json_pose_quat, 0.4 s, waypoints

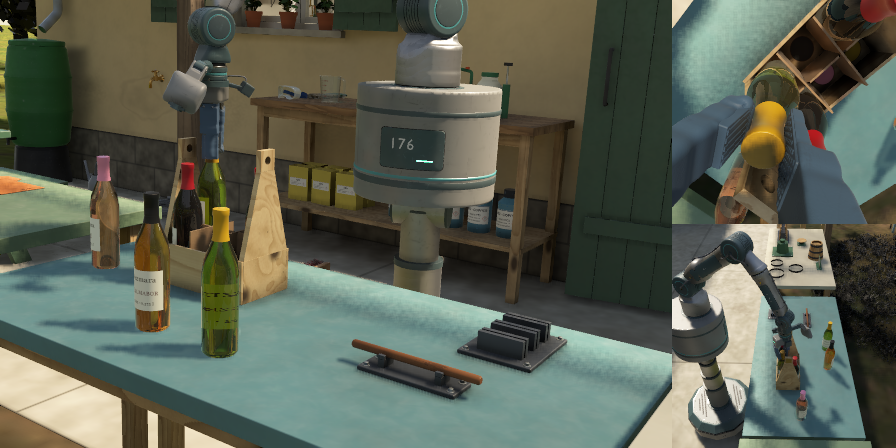R 444 -356 263, 0 0 -100, 98 21 0, 25. Base. Camera 1917 372 514, -93 -29 -23, -30 95 4
{"arm": {"position": [0.444, -0.356, 0.263], "rotation": [0.001, 0.628, 0.778, 0.000], "gripper": 0.025}, "base": [0.000, 0.000, 0.000]}

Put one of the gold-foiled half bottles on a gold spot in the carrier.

{"arm": {"position": [0.444, -0.356, 0.220], "rotation": [-0.001, 0.628, 0.778, -0.001], "gripper": 0.000}}
